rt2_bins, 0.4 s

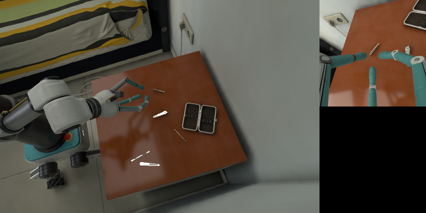R 530 -103 83, 66 34 -67, -27 -73 -63, 29, tips 0 -21 200, 18 10 200, -18 10 200. Base. Camera 557 -441 702, 3 40 -92, 95 -30 -10

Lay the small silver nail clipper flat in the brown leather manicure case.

0 128 128 118 128 128 128 212 128 128 128 128 128 128 128 128 128 128 128 128
